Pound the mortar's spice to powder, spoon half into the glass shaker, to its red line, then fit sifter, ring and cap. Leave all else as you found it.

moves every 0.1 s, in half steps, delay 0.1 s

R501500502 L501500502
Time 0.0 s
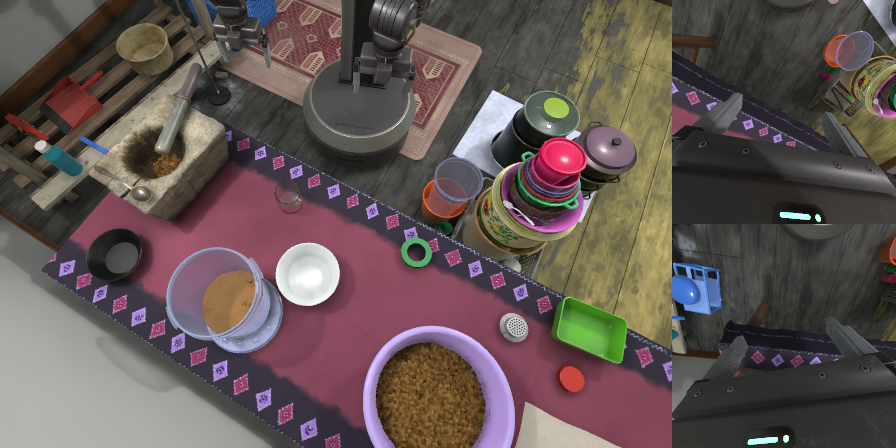C569 R436694444500600500599500483110e459647520 L526680405500600500598500483110e565637473

L502484485492502502500
L505456455481506507500
L509434431470512510500
L508426423462514512500
L508426421458516513500
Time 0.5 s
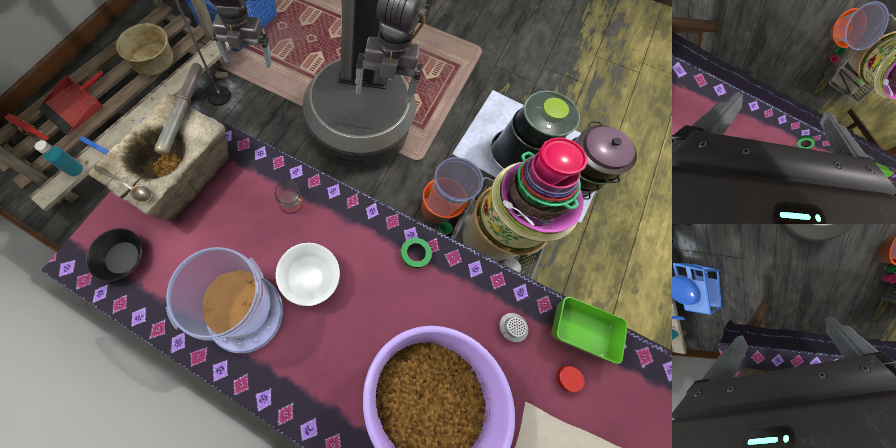C569 R436694444500600500599500483110e459647520 L527671395495599486597502477110e566636471

L506424424456516514500
L507420419456514512500
L508412413455514510500
L511402404465510507500
L513396401480506503500
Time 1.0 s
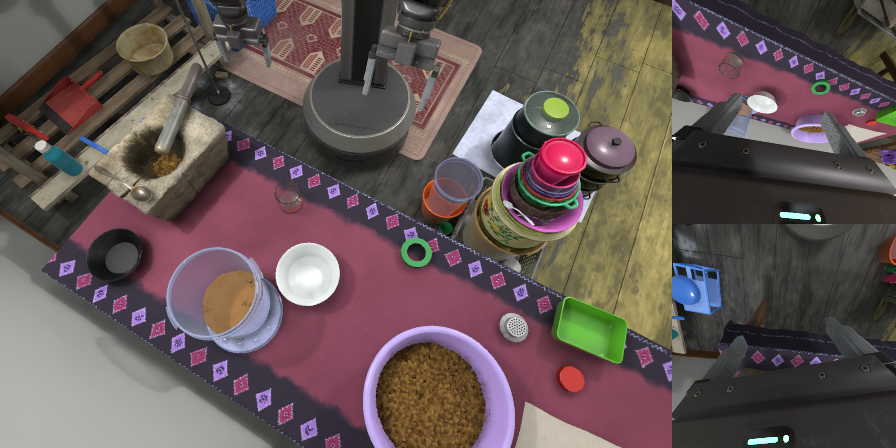C569 R436694444500600500599500483110e459647520 L528651374481586453593501464110e569635467

L513396401
L513394401
L513394403
L514394405
L517404415
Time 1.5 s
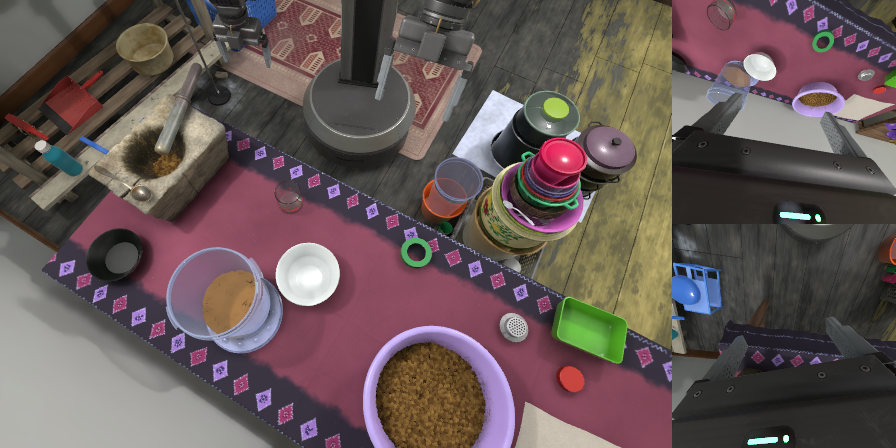C569 R436694444500600500599500483110e459647520 L531625349480584450593500463110e564617447

L515416426
L509444450
L504474478
L502496499
hold
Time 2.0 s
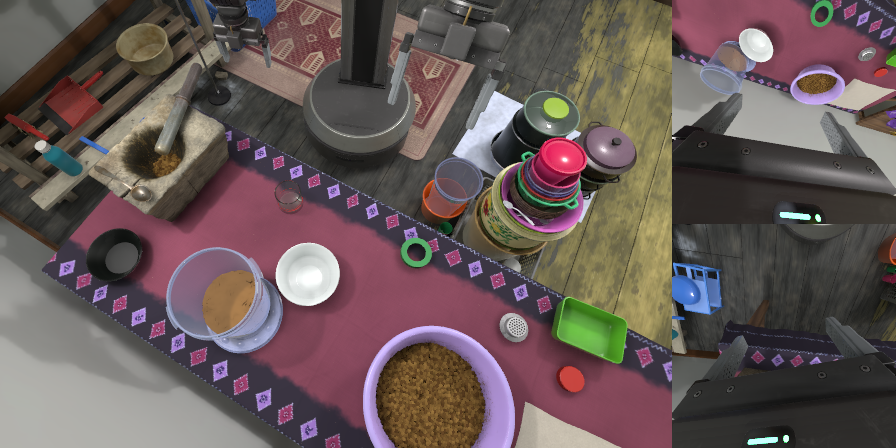C569 R436694444500600500599500483110e459647520 L533610335480584450593500463110e563598432

L502500506
B500500499
B502500493
B506500481
R499502502 L497500503 B511500466
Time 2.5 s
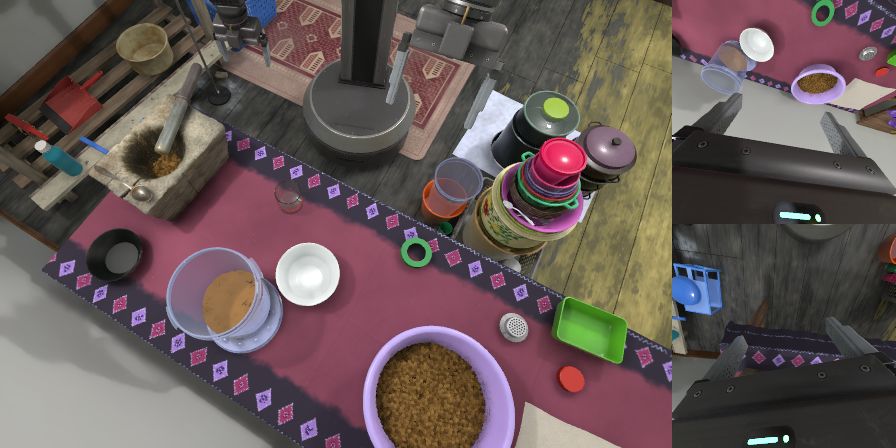C569 R435694445500600500598500482110e459647520 L532610335479584450592500462110e563598432

B515499453
R494504502 L492502500 B518499443
L495502503 B521499434
R499502504 L497500505 B523498428
B524498422
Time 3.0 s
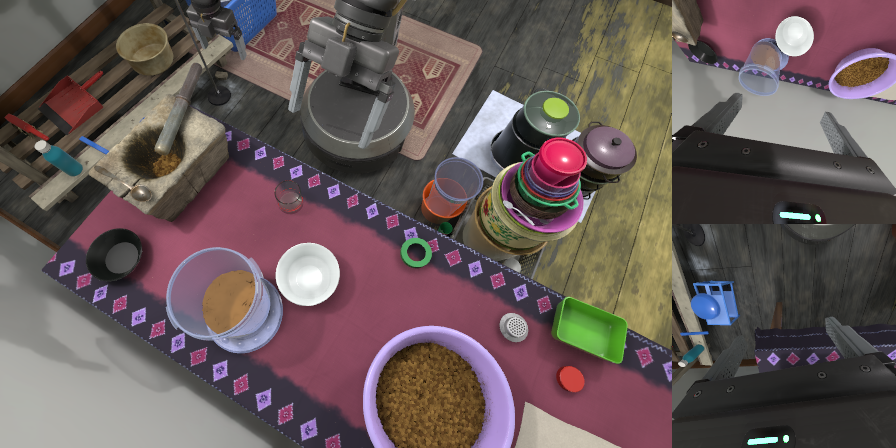C569 R416694456500600500593500464110e455647524 L490610329470584455584500445110e542598420

L499500504 B525498419
B525498422
B525498423
B524498425
B521498434
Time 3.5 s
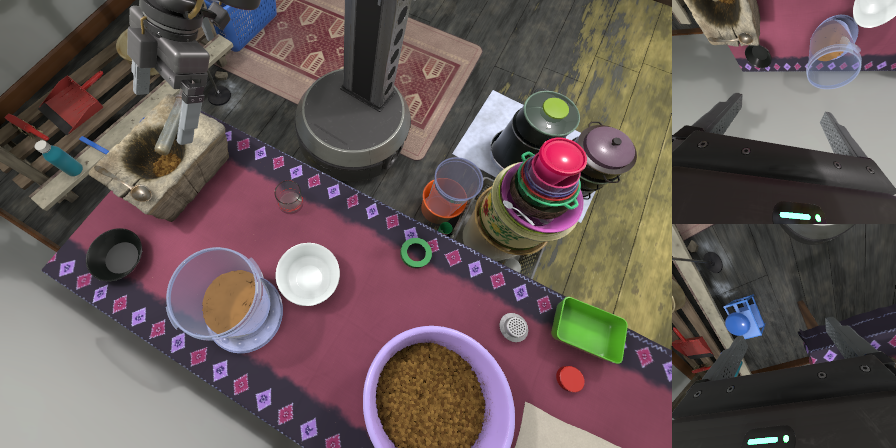C569 R393694478500600500579500439110e449647533 L427611336459584465565500424110e503598408

L505498505 B518499443
B515499453
B510499464
R504498499 L508500500 B506499476
L509498502
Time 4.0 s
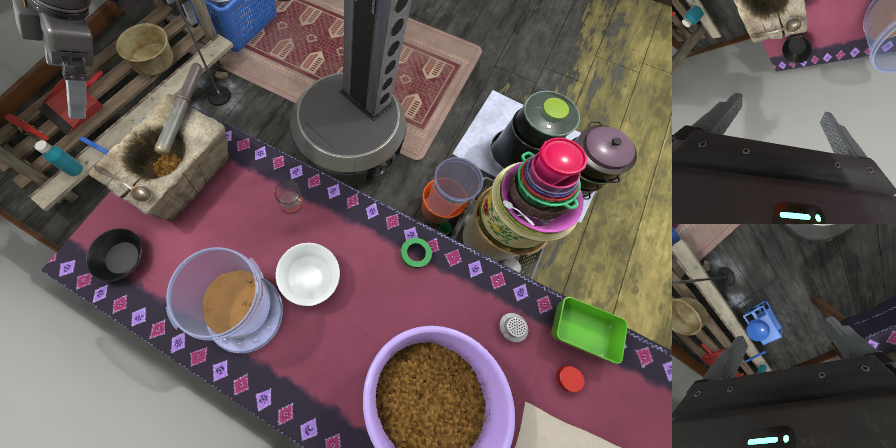C569 R382694494500600500568500426110e447647539 L391611348453584472551500414110e476598407

R504498499 L511498501
hold
hold
R501502502
hold
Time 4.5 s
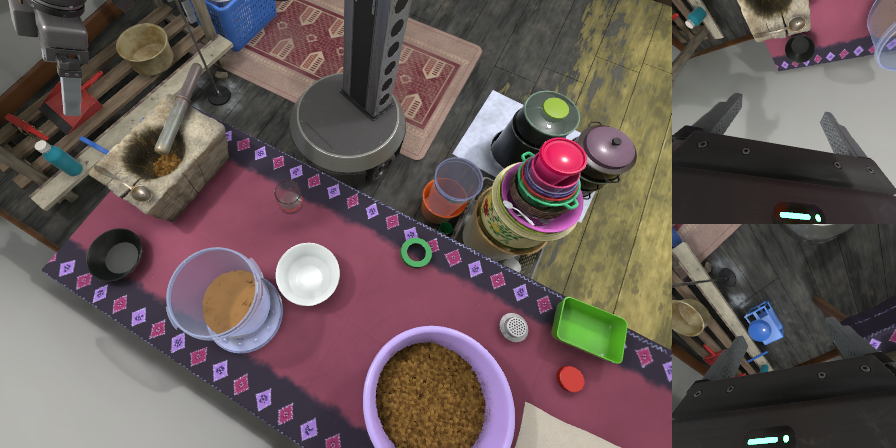C569 R382694495500600500567500426110e446647539 L391610349453584473550500413110e474598407

hold
hold
hold
hold
hold
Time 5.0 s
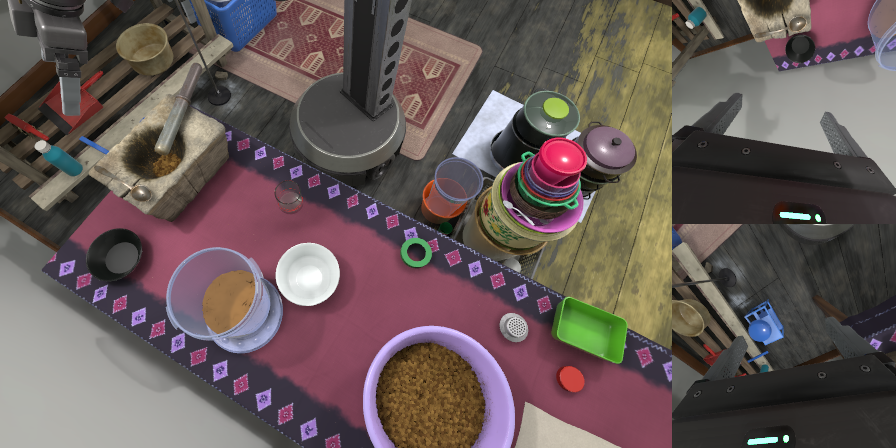C569 R382694495500600500567500426110e446647540 L391610349453584473550500413110e474598407

L503502503 B500500500
R501508502e488506495 L503508503e496494493
R502518501e488516495 L505518503e496506493
R502532501e488530495 L504532501e496518493
R502544501e488538495 L502544501e498530492
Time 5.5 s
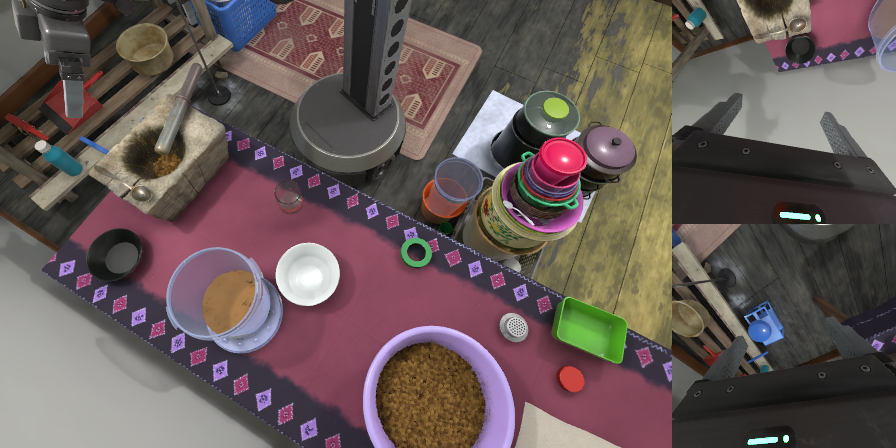C569 R382696495500600500567500426110e446648540 L391613349453584473550500413110e474600407

R501556502e486544495 L502554501e498536494
R501558502e487544497 L503556503e498538494
R500552500e486544495 L503552503e498536494
R502546501e488544495 L503548503e496534493
R502544501e488544493 L503544503e496532493
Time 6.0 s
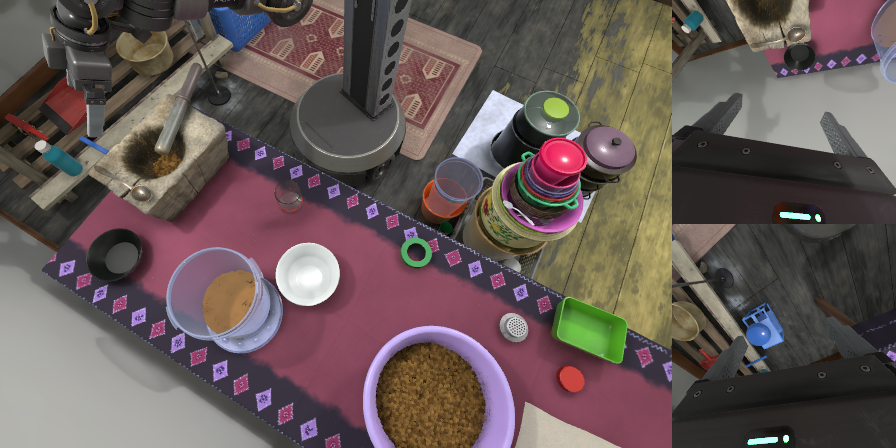C569 R382709495500600500567500426110e446659540 L391626349453584473550500413110e475611407

R502546501e488544495 L502546501e496532493
R502546499e488544493 L502544501e496532493
R501544502e488544495 L502544501e496532493
R502544501e488544495 L503542503e497534495
R502546501e488544495 L503544503e497534495
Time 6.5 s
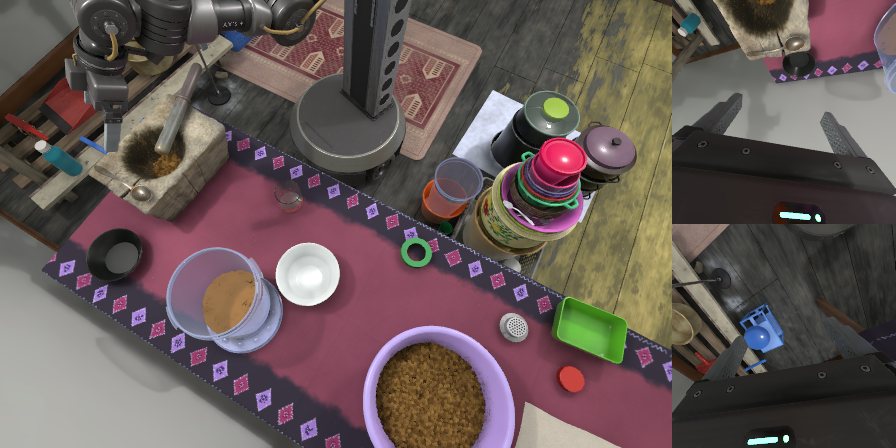C569 R382720495500600500567500426110e446670540 L391637349453584473550500413110e475622407

R502548501e488544495 L503546503e497534495
R501546502e488542495 L503546503e498534492
R501544502e488542495 L503546503e498534492
R502544499e490542492 L502544501e497532495
R502544499e490542492 L502542501e497532495
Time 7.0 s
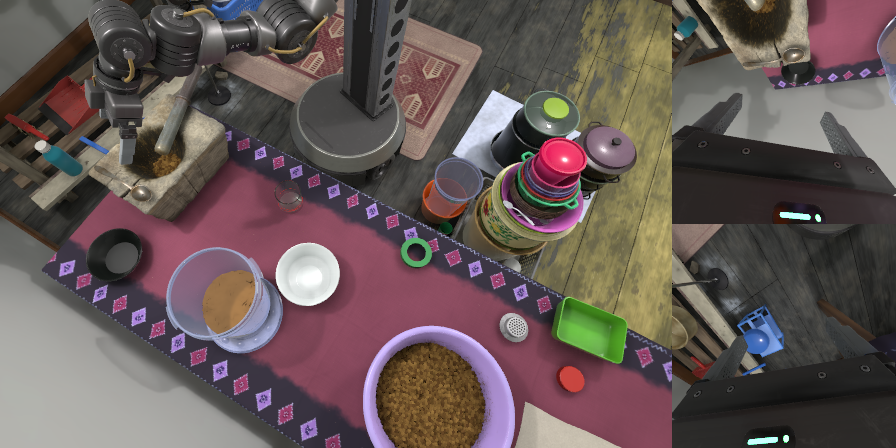C569 R382731495500600500567500426110e446681540 L391648349453584473550500413110e475633407

R502538499e490542492 L503536503e494530493
R501526502e490536492 L503524503e494522491
hold
L502502501
hold
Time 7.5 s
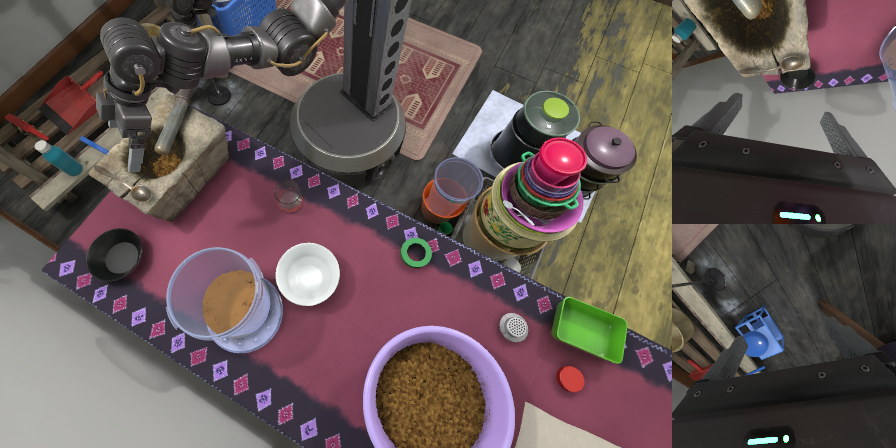C569 R382738495500600500567500426110e446691539 L391654349453584473550500413110e474642407

hold
hold
R487494489498506509500 L511500510489506499460
R473482476494512518500 L522500519479512499460
R461470463492516525500 L531502529470518498460
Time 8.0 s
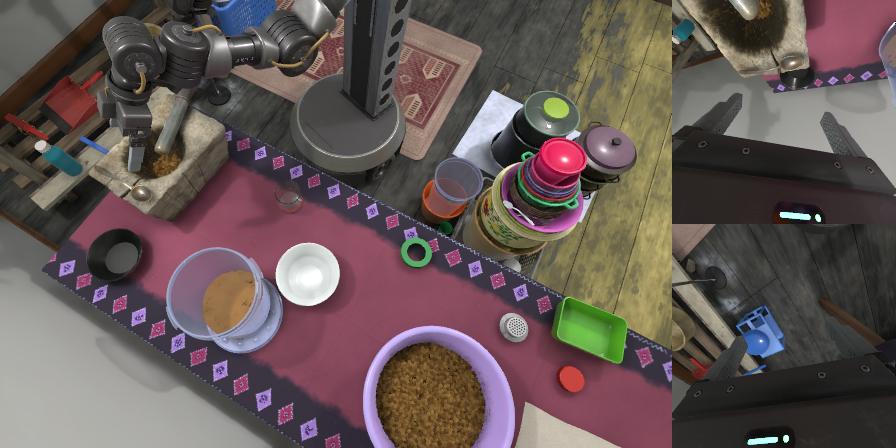C569 R380737493497600499565502424110e446691540 L392654350453583470548496412110e475642407

R457466456488518526500 L534502532466520497500
R453460446486520526500 L535504538463524493460
R450456443484522527500 L537506544461526492500
R447448435483524527500 L537508554458530489500
R448444431480526524500 L537508561457532487500
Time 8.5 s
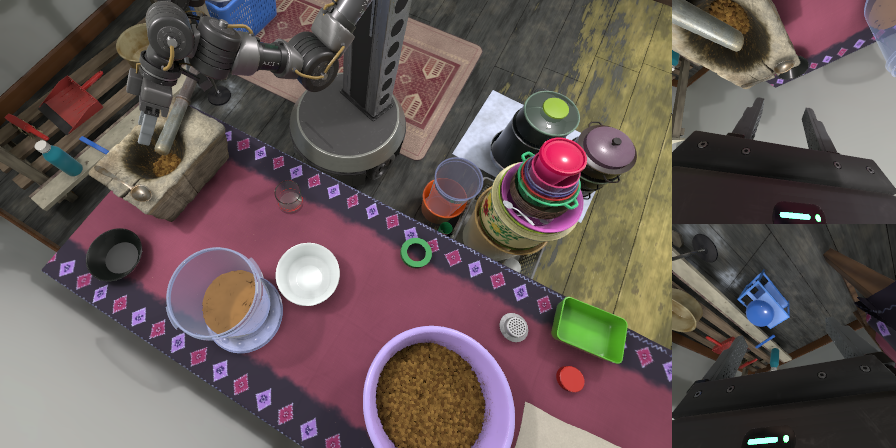C569 R369727481474596492550507414110e435689545 L400654358449574455530467411054e486657409

R453440424476526519500 L535512567457534485500
R455438419475524513500 L532516572456536483500
R461436415475524507500 L529522579457538480500
R465432410473524501500 L527524586459540478500
R473430408473524493500 L523528593463542477500
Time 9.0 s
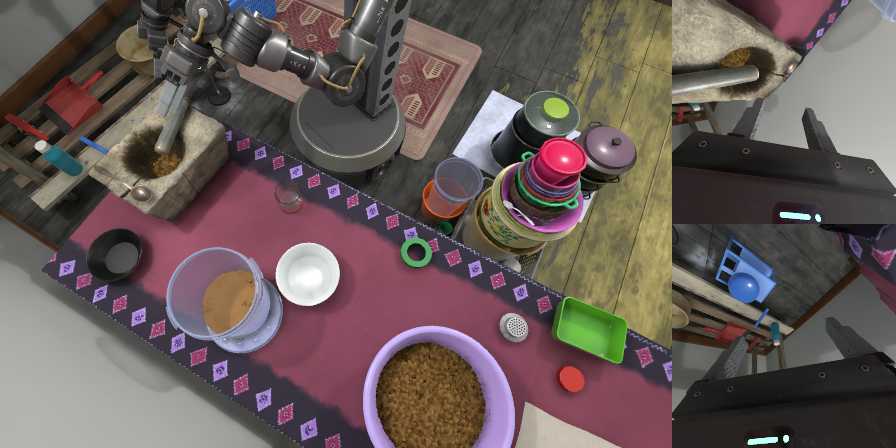C569 R357712461460590481530494405110e420684539 L408658376443562446497433426054e502667405

R477428407474524486500 L520530598465544476500
R485428407476524480500 L515534602467544478500
R491428403476524473500 L510538605470544479500
R497428404477524467500 L502540609472544481500
R502430406479524460500 L498542610476546480500
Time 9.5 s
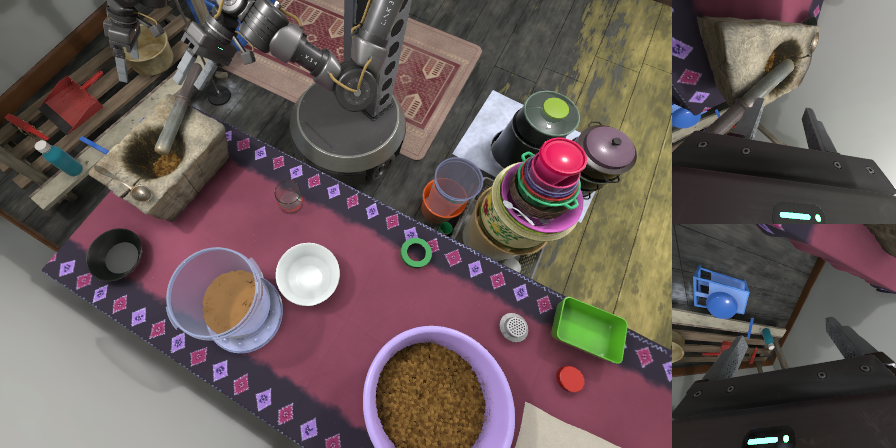C569 R352694438469590470506470405110e416675514 L412666401435558451461419455054e510669402

R509430409482524455500 L495544611478546481500
R514432411485522452500 L493544612483544484500
R518436419487522452500 L491542606487542489500
R521438422489522451500 L490542602489540490500
R523442430491520453500 L488540594490538492500
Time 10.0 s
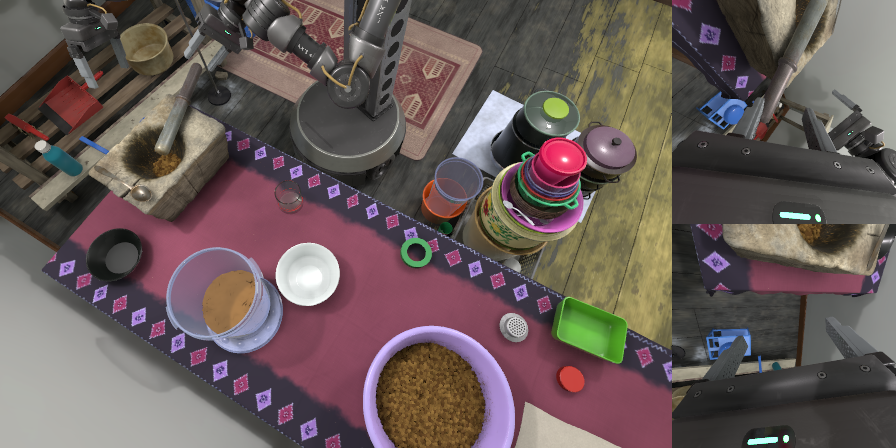C569 R354678415499592461473462412110e413653487 L410676427427560467440421488054e507669405

R523448438494518454500 L486536589492534494500
R521456449495516458500 L487532576495530495500
R520460459496512464500 L490528563497524497500
R517474477498506478500 L496518538499516498500
L500508516
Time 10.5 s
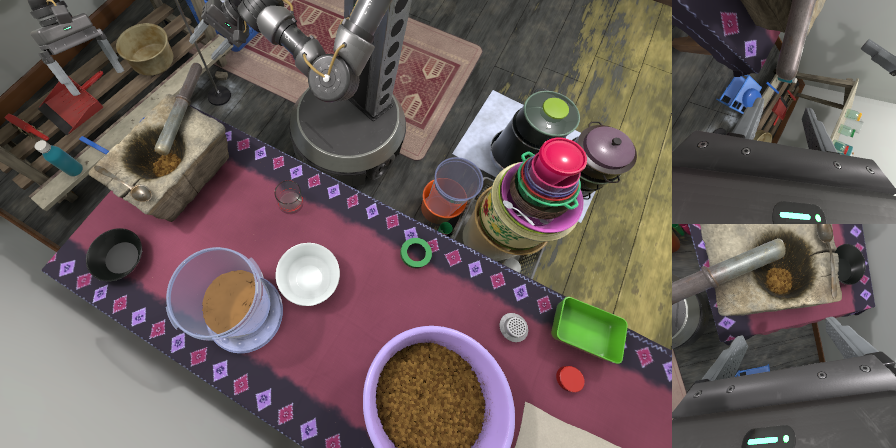C569 R358666401526586455450472418110e406627476 L407684446423562482436423508054e499661400

hold
hold
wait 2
R504500507
R505500509 L502502501
R507500511
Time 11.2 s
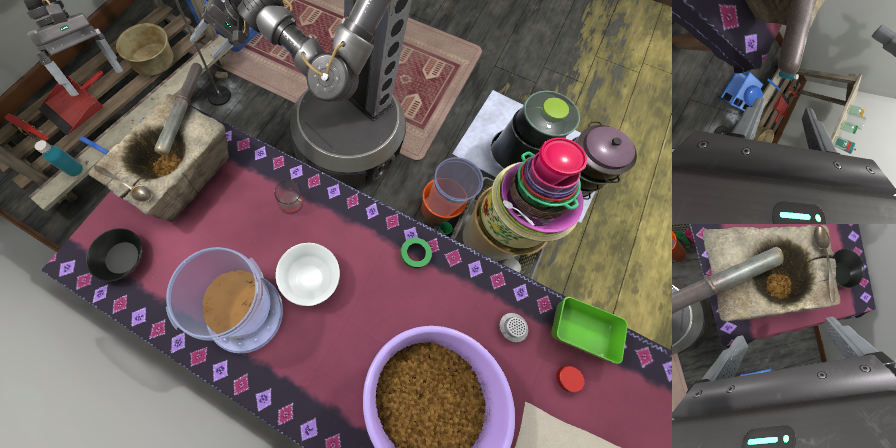C569 R359666400527585455449473418110e405623476 L407684447423562484436424509054e498660400

R507502511
hold
hold
hold
L494508477500502500500
L485516452
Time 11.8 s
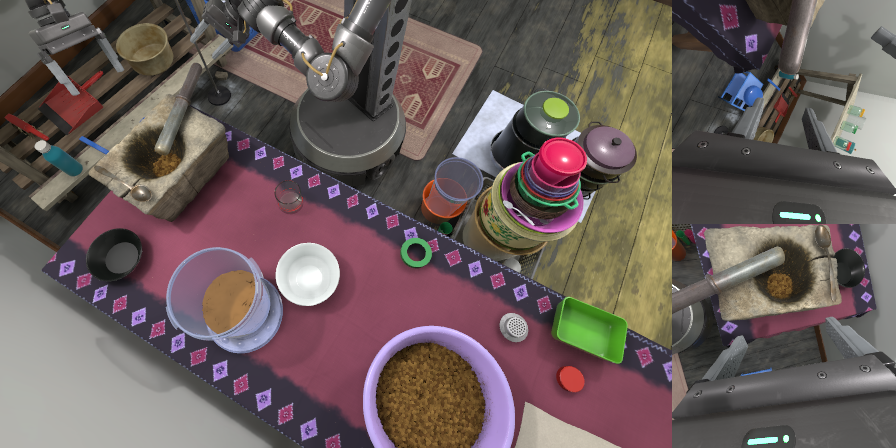C569 R359666401527585455449473418110e406625476 L407684447423562484436424509054e498660399

L478520433498502501500
L477522438498504501500e505446449
L477518446e504458462
L480514456
L482512463
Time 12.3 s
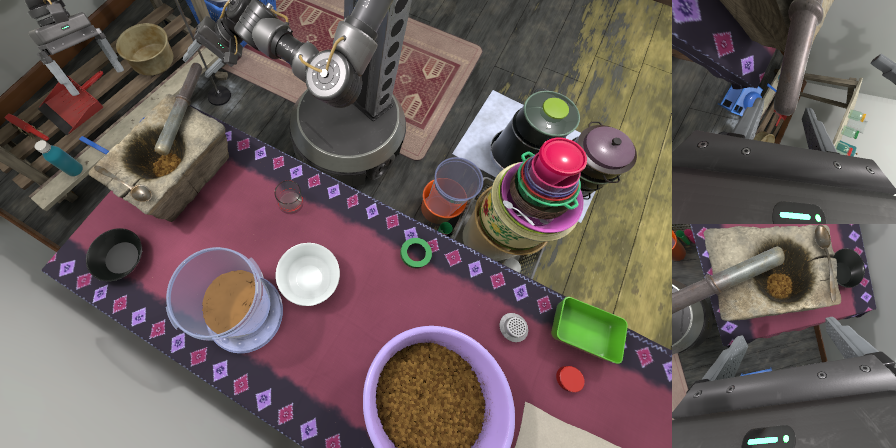C569 R359666401527585455449473418110e406625476 L402689433423562485436424511054e499648388

L482514463
L479514462
L481514466
L488508478
L496504493
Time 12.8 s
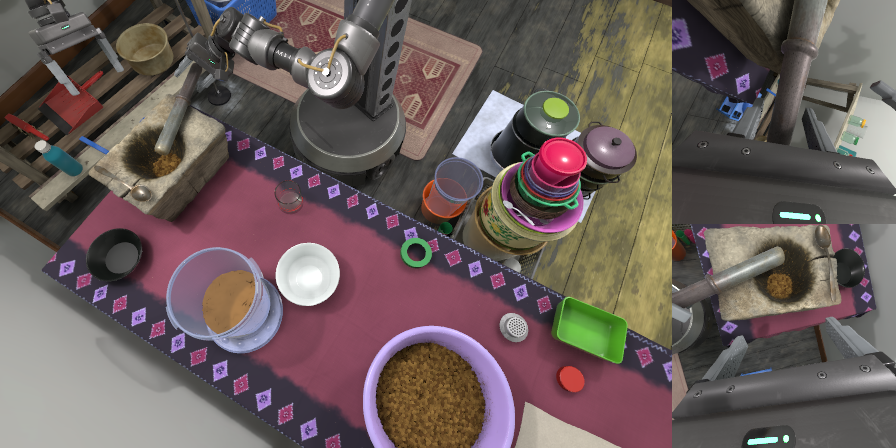C569 R359666401527585455449473418110e406625476 L397692424423562485436424511054e500646386

hold
L502500501501500502460
L502500501501500502460
L502502501500500500460
L502502501500500500460
